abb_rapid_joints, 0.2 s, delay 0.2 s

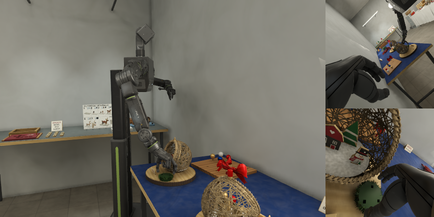R joints -1 79 -68 73 77 17 16, 274 -573 64, 0 -1 -100, 99 -12 0, 66, tips 13 0 104, 20 78 105, 5 79 105, -8 34 55, -18 33 50. L joints 94 125 -114 126 -39 62 87, 242 331 366, 14 -39 -91, -31 85 -42, 22, tips 12 -22 104, 20 -56 106, 5 -57 105, -8 -34 56, -18 -33 50. Torso joints 912. Base. Camera 372 -1632 473, -10 99 -10, 99 10 -2
T_ROB_R: MoveAbsJ [-1.3,79.3,-67.5,72.8,77.1,16.7,15.5], vmax, fine, tool0;
T_ROB_R: g_MoveTo 66.2;
T_ROB_R: Set_thumb [12.9,-0.2,104.3];
T_ROB_R: Set_index [20.1,78.4,104.9];
T_ROB_R: Set_middle [5.2,78.7,105.5];
T_ROB_R: Set_ring [-8.0,34.1,54.6];
T_ROB_R: Set_little [-18.1,33.1,49.9];
T_ROB_L: MoveAbsJ [94.3,124.8,-114.4,125.9,-38.8,62.4,87.1], vmax, fine, tool0;
T_ROB_L: g_MoveTo 22.0;
T_ROB_L: Set_thumb [12.2,-22.0,104.3];
T_ROB_L: Set_index [19.6,-56.3,105.7];
T_ROB_L: Set_middle [4.8,-56.8,105.2];
T_ROB_L: Set_ring [-8.1,-33.8,55.6];
T_ROB_L: Set_little [-17.9,-32.7,50.0];
Set_torso [912.3];
Set_base [0.0,0.0,0.0];

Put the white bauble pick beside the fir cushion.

T_ROB_R: MoveAbsJ [-1.8,81.2,-67.3,75.0,77.4,16.8,16.1], vmax, fine, tool0;
T_ROB_R: g_MoveTo 66.5;
T_ROB_R: Set_thumb [13.0,-0.3,104.2];
T_ROB_R: Set_index [20.2,78.7,104.9];
T_ROB_R: Set_middle [5.1,78.5,105.5];
T_ROB_R: Set_ring [-8.1,34.2,55.3];
T_ROB_R: Set_little [-17.9,33.1,50.0];
T_ROB_L: g_MoveTo 22.2;
T_ROB_L: Set_thumb [12.3,-21.8,104.4];
T_ROB_L: Set_index [19.6,-57.0,105.7];
T_ROB_L: Set_ring [-8.1,-33.8,55.0];
T_ROB_L: Set_little [-17.7,-32.8,50.0];
Set_base [-0.2,0.0,0.0];
